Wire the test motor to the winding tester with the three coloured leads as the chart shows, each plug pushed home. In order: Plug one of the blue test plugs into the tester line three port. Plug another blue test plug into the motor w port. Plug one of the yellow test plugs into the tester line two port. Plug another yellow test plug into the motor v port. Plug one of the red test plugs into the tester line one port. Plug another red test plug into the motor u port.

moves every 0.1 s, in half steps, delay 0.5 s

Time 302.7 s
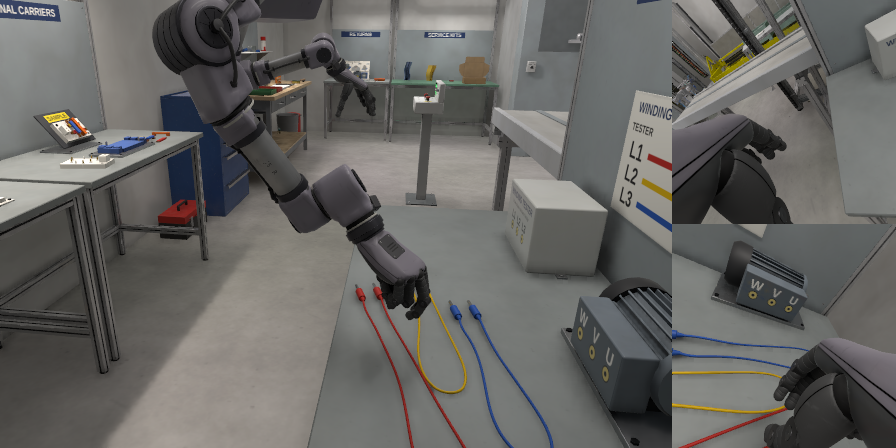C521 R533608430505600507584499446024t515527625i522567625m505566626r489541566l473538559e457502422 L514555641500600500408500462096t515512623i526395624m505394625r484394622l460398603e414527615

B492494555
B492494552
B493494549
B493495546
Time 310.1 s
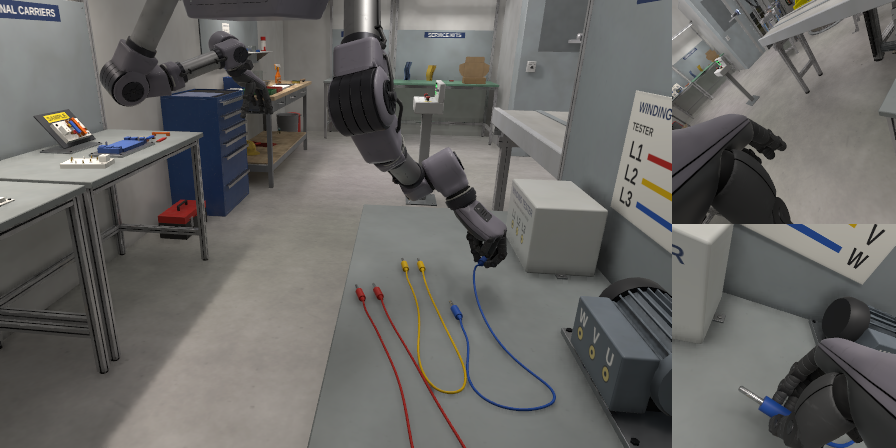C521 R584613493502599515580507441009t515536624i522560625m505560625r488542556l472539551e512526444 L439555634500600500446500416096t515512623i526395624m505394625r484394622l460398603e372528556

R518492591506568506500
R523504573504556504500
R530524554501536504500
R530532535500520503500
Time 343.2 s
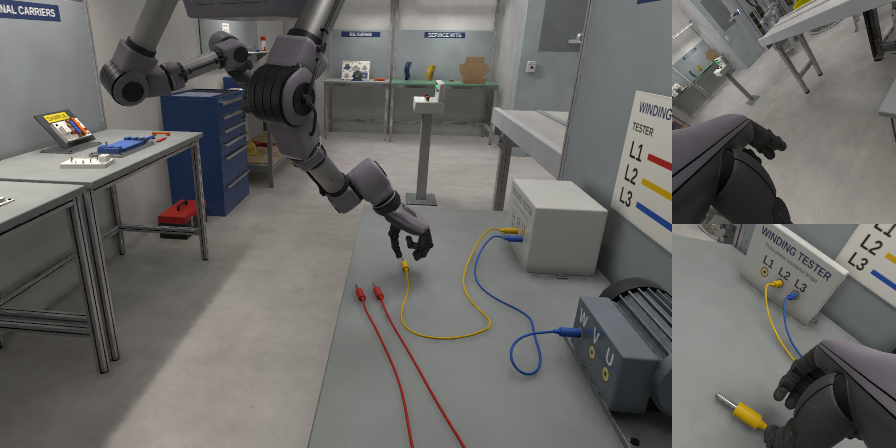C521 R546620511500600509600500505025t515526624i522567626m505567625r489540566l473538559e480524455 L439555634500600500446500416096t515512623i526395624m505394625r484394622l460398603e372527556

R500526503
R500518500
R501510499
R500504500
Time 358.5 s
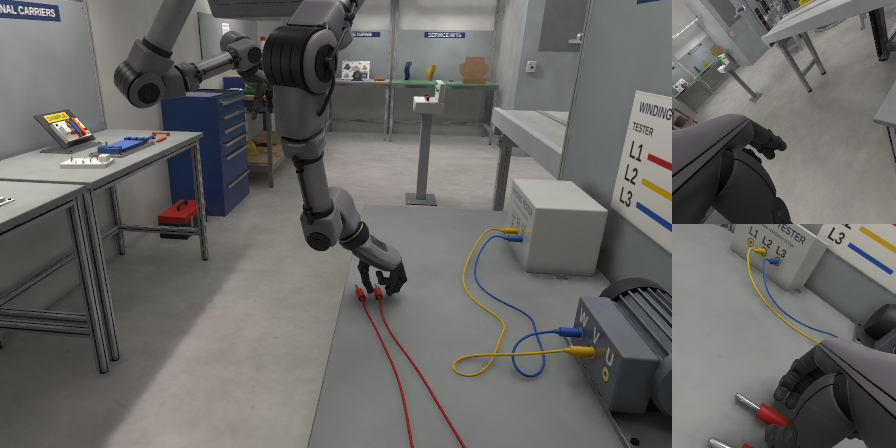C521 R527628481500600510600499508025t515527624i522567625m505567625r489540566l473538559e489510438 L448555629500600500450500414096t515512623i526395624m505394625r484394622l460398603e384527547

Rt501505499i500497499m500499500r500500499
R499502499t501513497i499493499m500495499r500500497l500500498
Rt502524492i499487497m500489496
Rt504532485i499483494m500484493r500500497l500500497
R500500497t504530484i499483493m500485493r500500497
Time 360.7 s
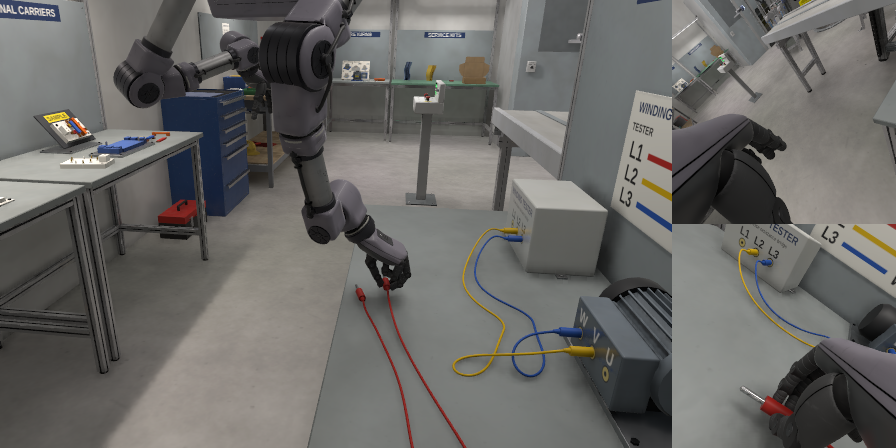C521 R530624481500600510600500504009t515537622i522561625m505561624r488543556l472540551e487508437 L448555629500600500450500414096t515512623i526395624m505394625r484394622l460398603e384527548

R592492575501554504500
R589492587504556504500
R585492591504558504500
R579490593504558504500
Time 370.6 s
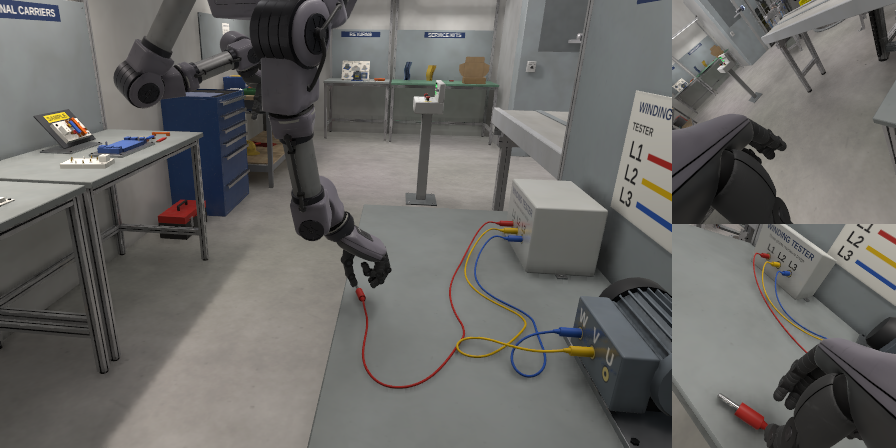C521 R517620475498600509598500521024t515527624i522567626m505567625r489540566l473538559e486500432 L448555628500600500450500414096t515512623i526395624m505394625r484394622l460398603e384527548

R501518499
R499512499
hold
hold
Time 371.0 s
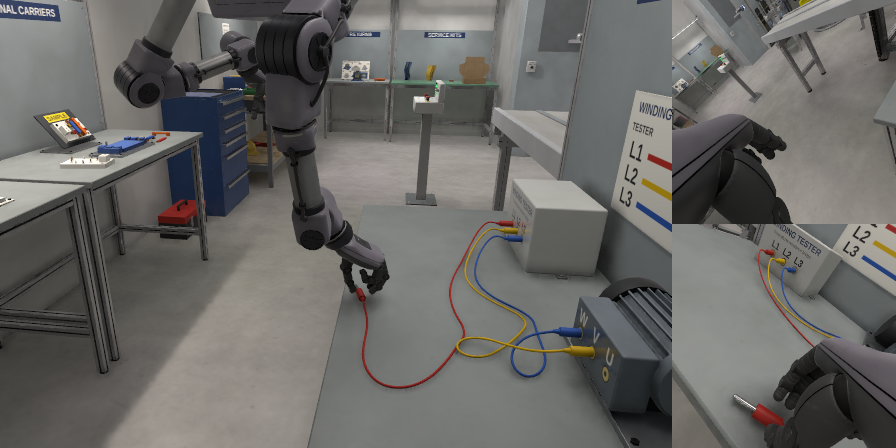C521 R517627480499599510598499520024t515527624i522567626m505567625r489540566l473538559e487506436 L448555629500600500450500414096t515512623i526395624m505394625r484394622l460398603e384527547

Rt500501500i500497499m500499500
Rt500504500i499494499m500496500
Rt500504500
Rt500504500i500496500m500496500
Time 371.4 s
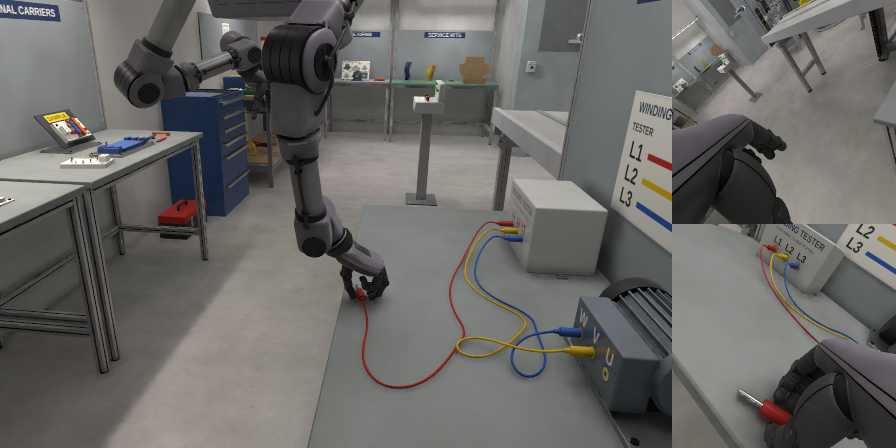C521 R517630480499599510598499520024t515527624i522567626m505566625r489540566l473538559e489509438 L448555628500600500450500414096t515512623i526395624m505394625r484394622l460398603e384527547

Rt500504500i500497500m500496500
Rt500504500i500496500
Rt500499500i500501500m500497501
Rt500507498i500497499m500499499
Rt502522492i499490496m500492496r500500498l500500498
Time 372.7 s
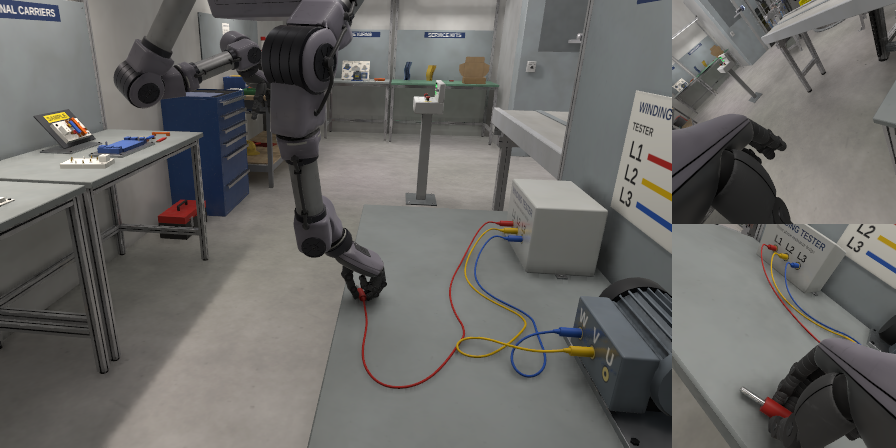C521 R517630480499600510598499520009t515535623i522560625m505560624r489540563l473538556e488510438 L448555629500600500450500414096t515512623i526395624m505394625r484394622l460398603e384527548

R521462488500508500500
R534444472500516497500
R549440456499524496500t506535482r500501499l500501499
R558454436496542496500
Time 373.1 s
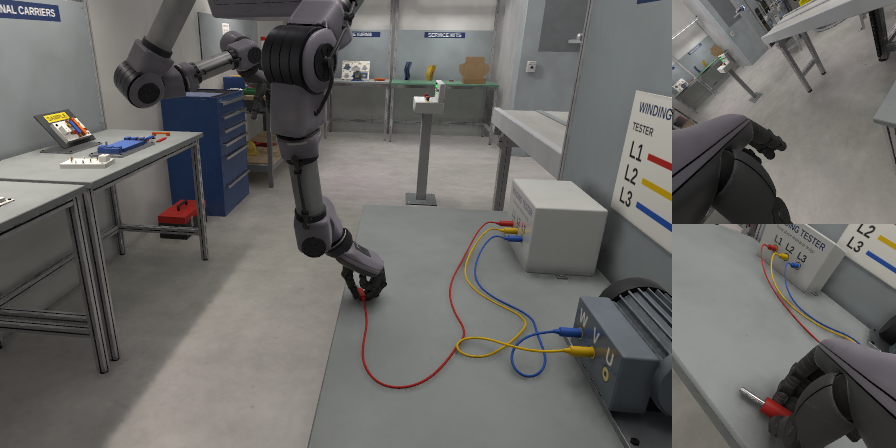C521 R517630480498599510598499520009t515535623i522560625m505560624r489540560l473538554e488510438 L448555629500600500450500414096t515512623i526395624m505394625r484394622l460398603e384527548

R561476422496556496500
R561488413496564493500r500501499l500501499
R565490406495566491500
R567490402493566493500
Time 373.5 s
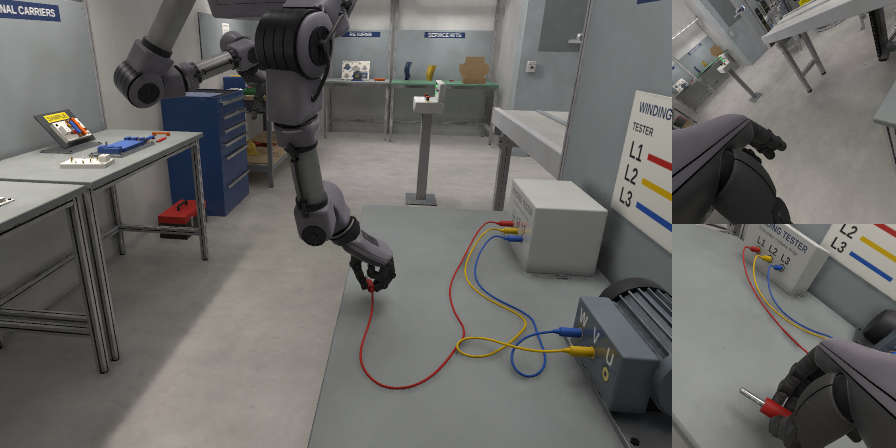C521 R523621476500600510599499512009t515535623i522560625m505560624r488541557l473539552e487504434 L448555629500600500449500414096t515512623i526395624m505394625r484394622l460398603e384527548

R567490405493566496500
R567490405494566494500
R567490405493566493500
R568490404492566494500
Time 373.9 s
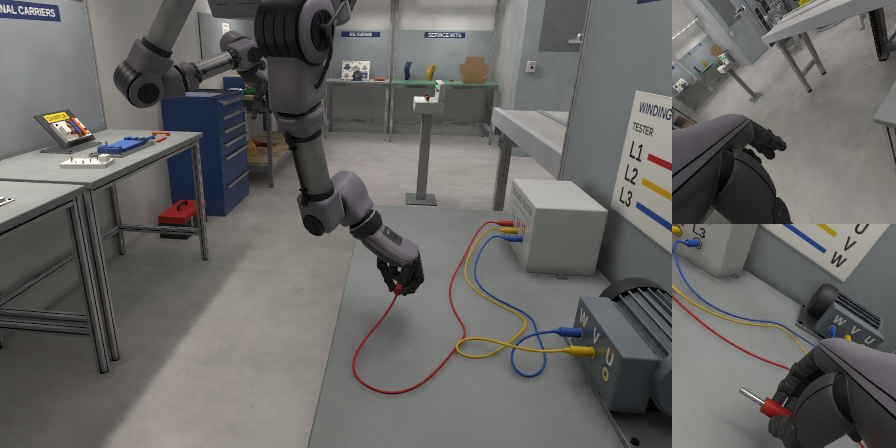C521 R536616459506600507596496472009t515535623i522560625m505560624r488542556l472540551e488499430 L448555629500600500450500414096t515512623i526395624m505394625r484394622l460398603e384527548

R570490405492566494500
R571490407492566494500
R571490407492566494500
R565494415493562496500
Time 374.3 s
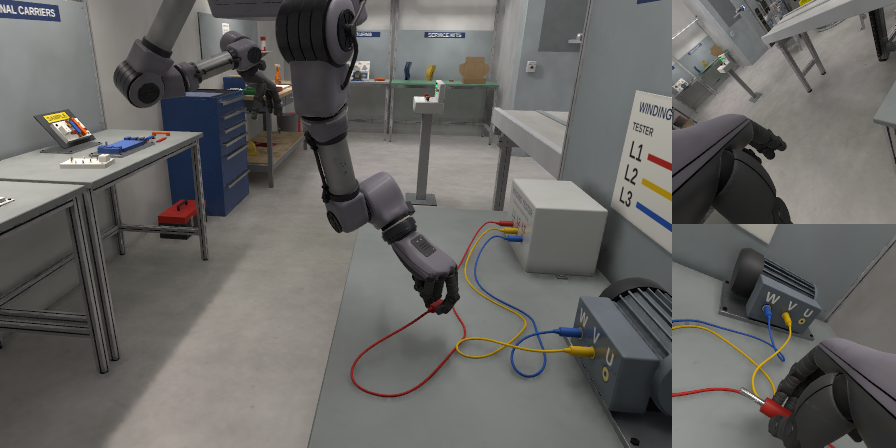C521 R548614441510600501576493436009t515535623i522560625m505560624r488543556l472540551e495500426 L448555629500600500450500414096t515512623i526395624m505394625r484394622l460398603e384527548

R559500426493556496500
R556516446494542497500
R550530463496526499500
R537530478499514499500
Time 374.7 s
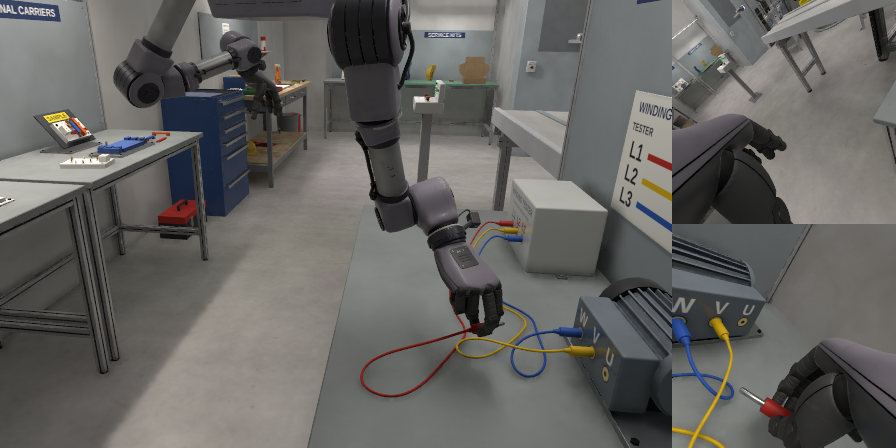C521 R564611418512599490532487406009t515535623i522560625m505560624r488543556l472540551e512500420 L448555629500600500449500414096t515512623i526395624m505394625r484394622l460398603e384527548

R523520489499508499500
R511510495
R506506497
hold
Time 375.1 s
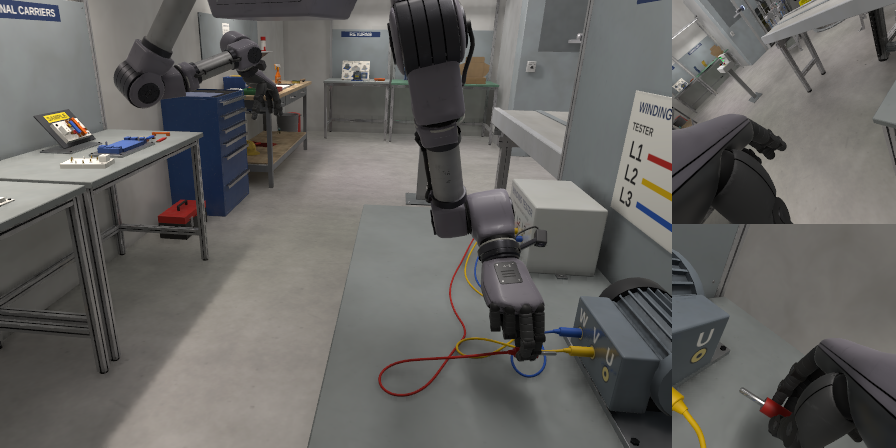C521 R577613404509598484498484401009t515535623i522560625m505560624r488543556l472540551e532501419 L448555628500600500449500414096t515512623i526395624m505394625r484394622l460398603e384527548

hold
hold
R514498497499502499500t507534482i498480491m500482490
R528498495
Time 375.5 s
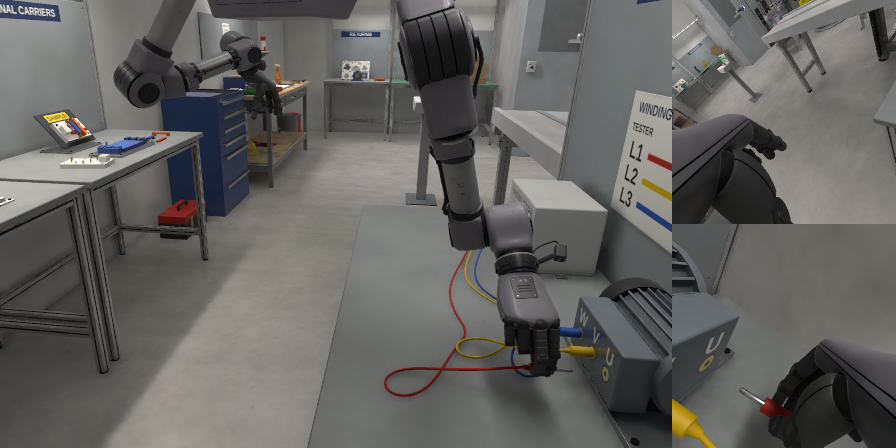C521 R581617401509598483493483402009t515535623i522560625m505560624r488543556l472540551e536506423 L448555629500600500450500414096t515512623i526395624m505394625r484394622l460398603e384527548

R541496494499502499500
R543498495
R535498496
R527498496
R521500496
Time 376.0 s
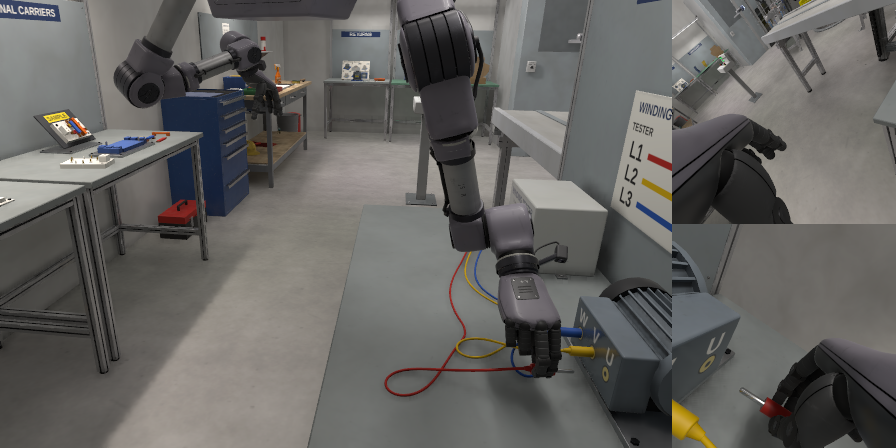C521 R582617401509598482492483402009t515535623i522560625m505559624r488543556l472540551e537507423 L448555629500600500450500414096t515512623i526395624m505394625r484394622l460398603e384527548

R517500497
R514500500
hold
hold
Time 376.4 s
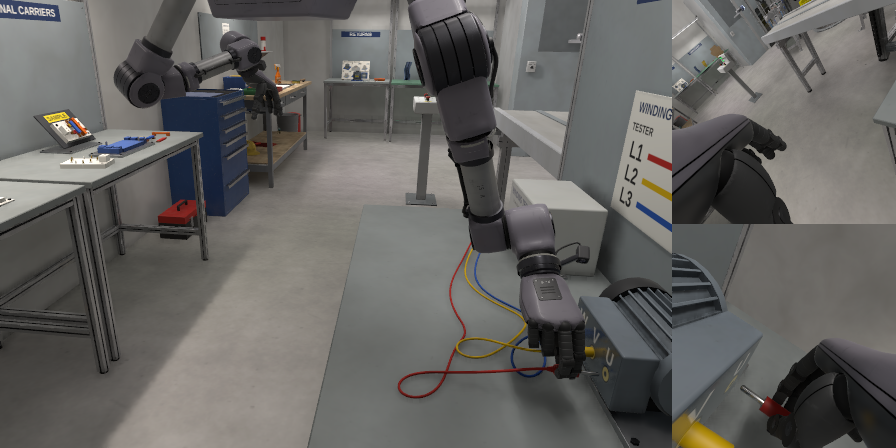C521 R590617400510598481491482402009t516535624i522560625m505559624r488543556l472540551e542507425 L448555629500600500450500414096t515512623i526395624m505394625r484394622l460398603e384527548

hold
R503496503
R496496504
R494496503
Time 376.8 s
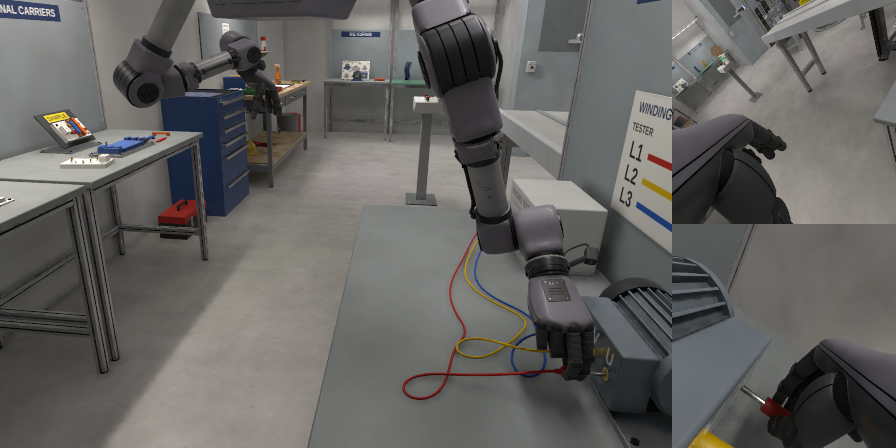C521 R592617399509598481491482402009t516535624i522560625m505559624r488543556l472540551e544508425 L448555629500600500449500414096t515512623i526395624m505394625r484394622l460398603e384527548

R494498503
R501498501
R507498502
R510500499
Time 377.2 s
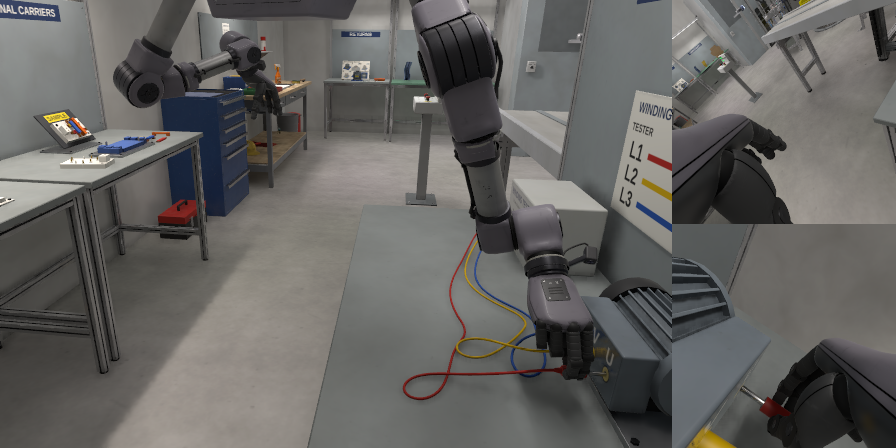C521 R592617400510598481491482402009t516535624i522560625m505559624r488543556l472540551e544508425 L448555629500600500450500414096t515512623i526395624m505394625r484394622l460398603e384527548

R513500499t504534483i498479491m500484492
hold
R504498499
hold
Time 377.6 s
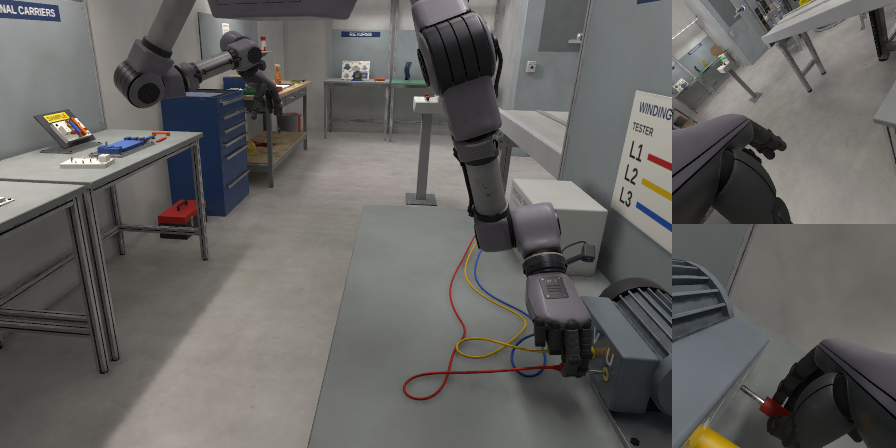C521 R592616400510598481491482402009t516535624i522560625m505559624r488543556l472540551e544507425 L448555629500600500450500414096t515512623i526395624m505394625r484394622l460398603e384527547

hold
R503500497
R507502496
R511500497
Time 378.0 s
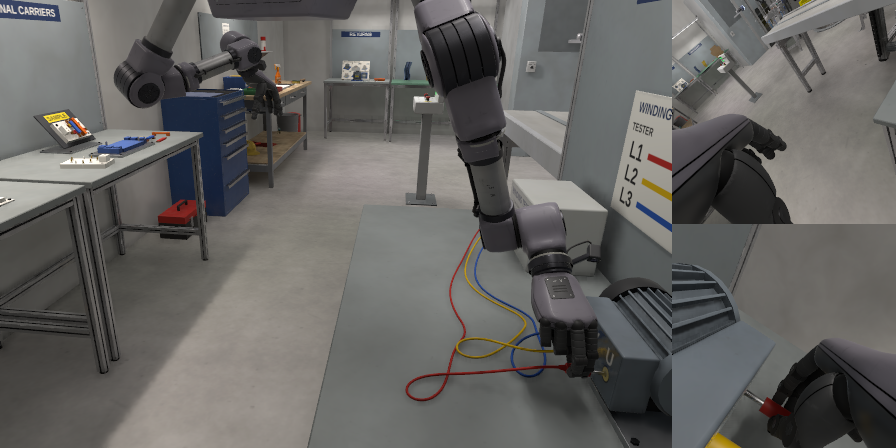C521 R594616400510598481491482402009t516535624i522560625m505559624r488543556l472540551e545508425 L448555629500600500450500414096t515512623i526395624m505394625r484394622l460398603e384527548

R513498499
R514498500
R514498500
R514498500
hold
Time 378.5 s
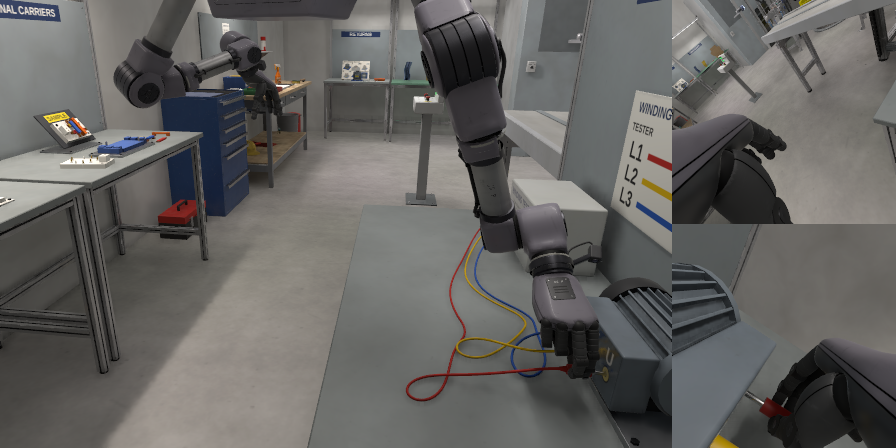C521 R594616400510598481491482402009t515535624i522559625m505559624r488543556l472540551e545508426 L448555629500600500450500414096t515512623i526395624m505394625r484394622l460398603e384527548

hold
hold
R510498502
R516498502
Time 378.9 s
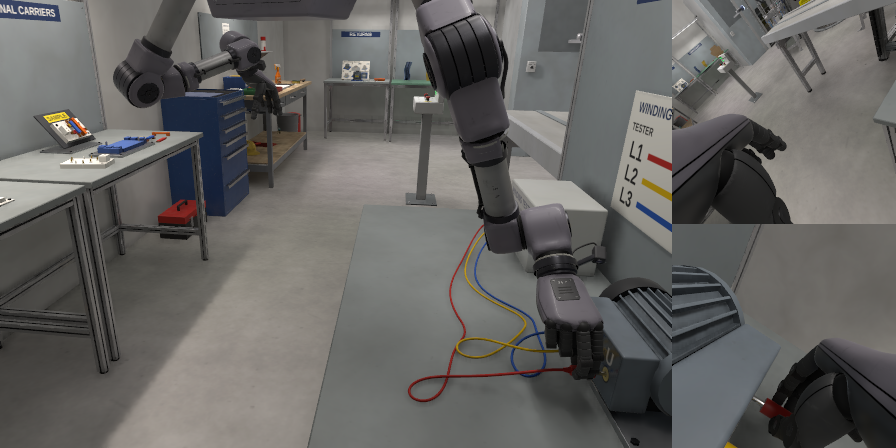C521 R596617399509598481491482402009t515535623i522559625m505559624r488543556l472540551e546508426 L448555629500600500449500414096t515512623i526395624m505394625r484394622l460398603e384527548

R520498500
R524496502i498479490m500483490
R527496502
R530496502
R534496503
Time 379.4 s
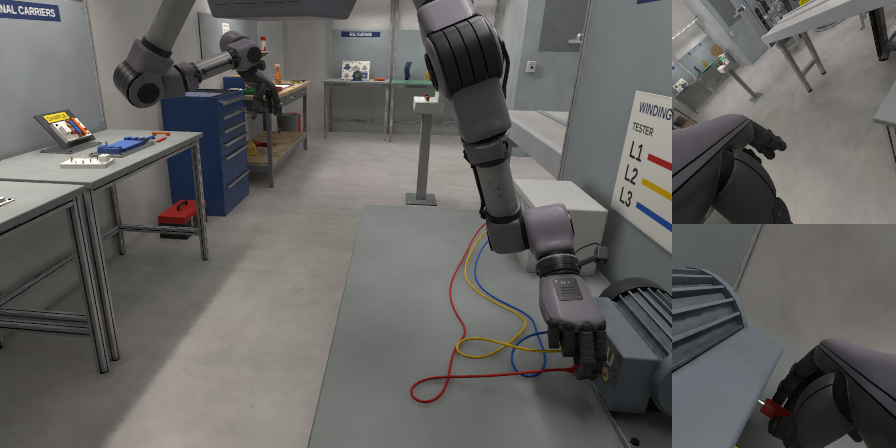C521 R596617399509598481491482402009t515535623i522559625m505559624r488543556l472540551e547508426 L448555629500600500450500414096t515512623i526395624m505394625r484394622l460398603e384527548

R530496502t508535483m500483491
R523496503
hold
hold
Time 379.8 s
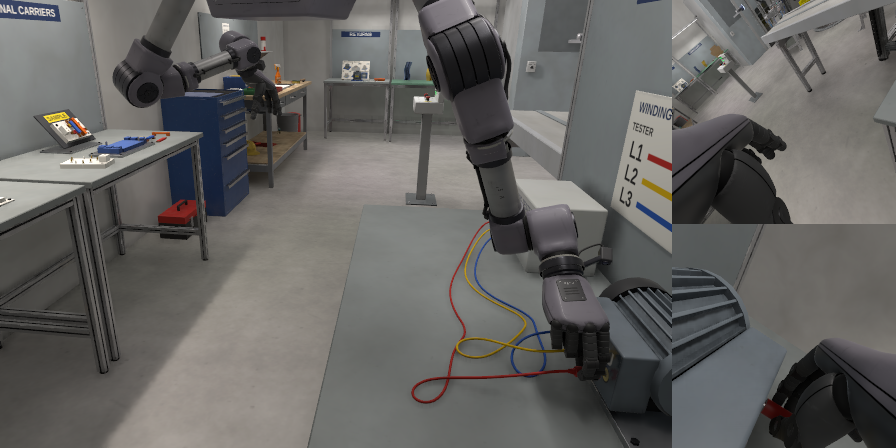C521 R598617399509598481490482402009t514535624i522559625m505559624r488543556l472540551e548509427 L447555629500600500449500414096t515512623i526395624m505394625r484394622l460398603e384527548

R511498500
R503498500
R499498499
R496500499
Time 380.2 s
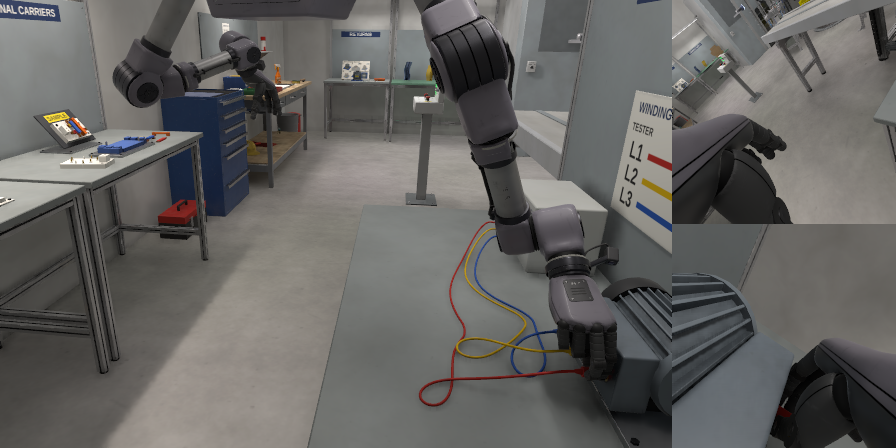C521 R600617399509598481490482402009t514535624i521559625m505559624r488543556l472540551e549509428 L447555629500600500449500414096t515512623i526395624m505394625r484394622l460398603e384527548

hold
hold
hold
hold
Rt505527488i499485494m500488494
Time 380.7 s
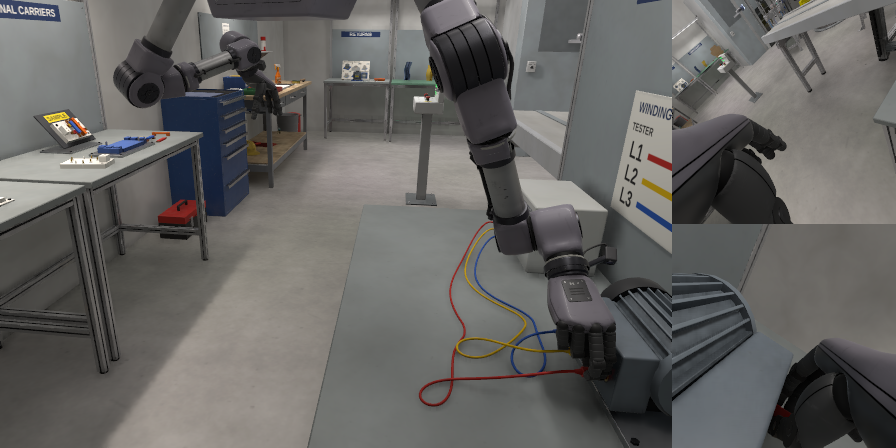C521 R599617399510598481491482402009t515534624i521559625m505559624r488543556l472540551e548509428 L448555629500600500450500414096t515512623i526395624m505394625r484394622l460398603e384527547

R499500499t502510497i500495498m500496498
Rt500499500i500501500m500501500
hold
R500500500i500501500m500501500
R500498500t500500499i500501500m500501500
R497486503t500498500i500503500m500503500
R489472505t500494500i501505500m500506500r500499503l500499502
R481456512t500495500m500505501r500498506l500499504
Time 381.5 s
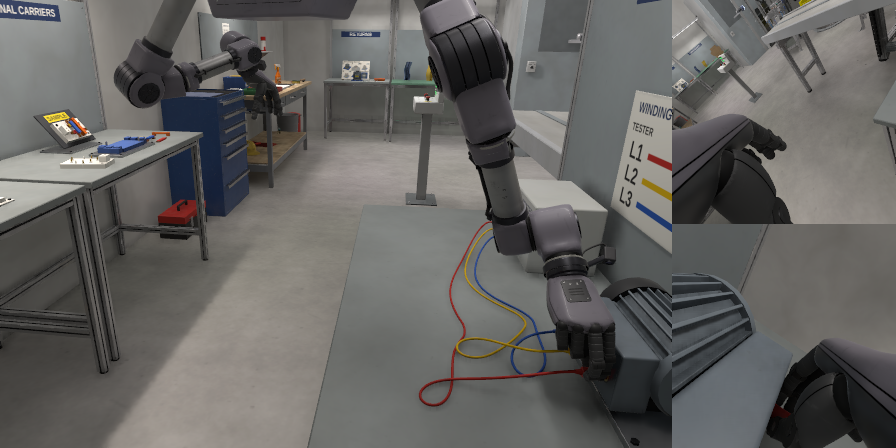C521 R599617399510598481491482402011t516533624i522559625m505559624r488543556l472540551e548509427 L448555629500600500450500414096t515512623i526395624m505394625r484394622l460398603e384527548

R471448522500498500500t500497500r500497507l500499504
R459444547500492500500r500499506l500499505
R451454567500486503500i500501500r500500504l500499504
R464474552500488503500l500499504
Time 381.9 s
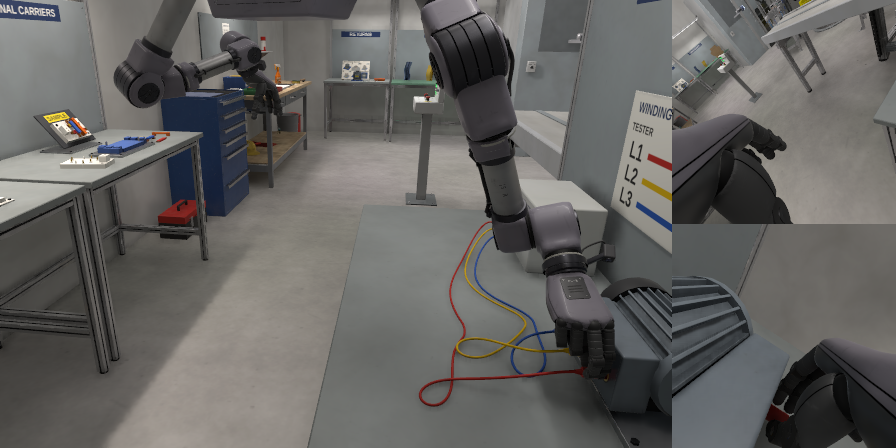C521 R599615399510598481491482402017t516531624i522562625m505562624r488543556l472540551e548508426 L448555629500600500450500414096t515512623i526395624m505394625r484394622l460398603e384527548

R487494518r500500502l500499502
hold
hold
hold
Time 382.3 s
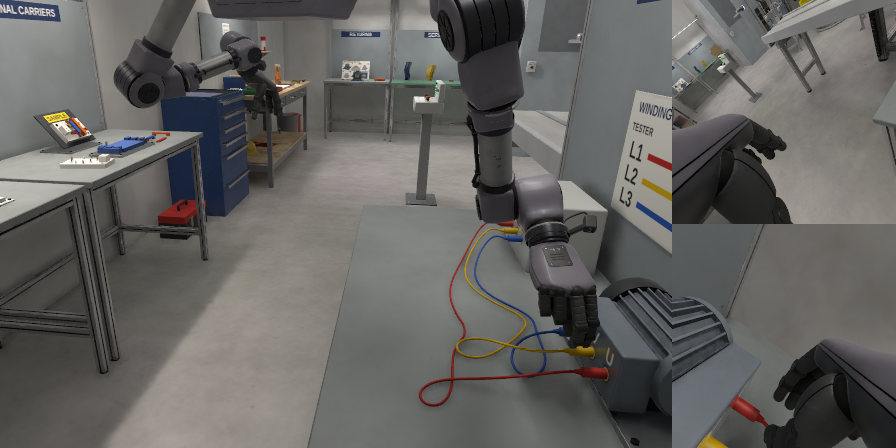C521 R591604406511598481495482402025t515526624i522566625m505566625r489540564l473539557e549496419 L448555628500600500449500414096t515512623i526395624m505394625r484394622l460398603e384527548

R488494522500496500500
R474486545500490500500
R458480569500484500500
R450478584500480500500
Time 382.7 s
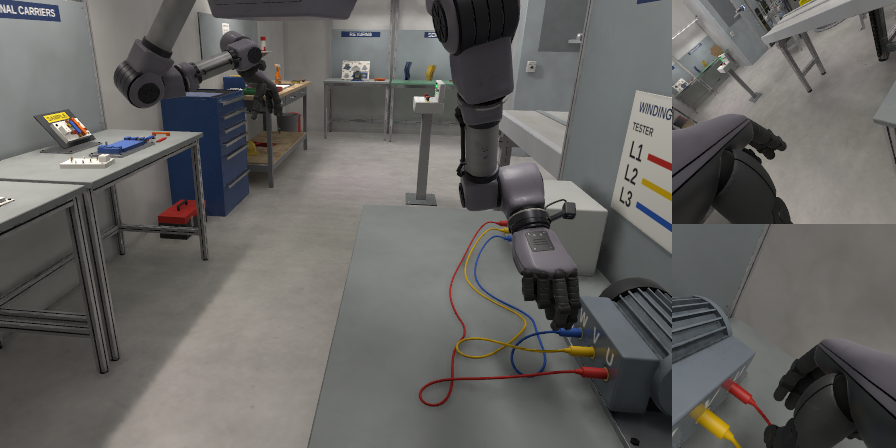C521 R588602410511598481499481402025t515526624i522567625m505566625r489540566l473538559e546493417 L448555628500600500450500414096t515512623i526395624m505394625r484394622l460398603e384527548

R446478594500478500500
R446478594500478500500
R455480577501482499500
R466484560501486499500
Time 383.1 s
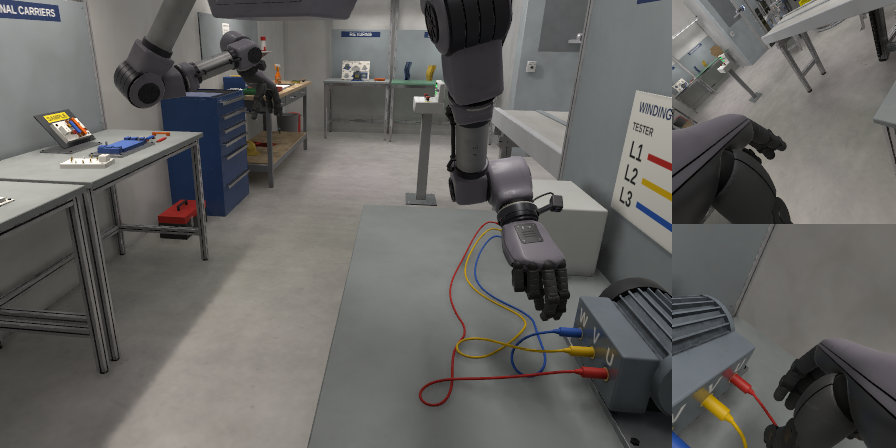C521 R585600417511598482504481402025t515526624i522567625m505566625r489540566l473538559e544494416 L448555629500600500450500414096t515512623i526395624m505394625r484394622l460398603e384527547

R478490538500490500500
R487494524
R494498511
hold
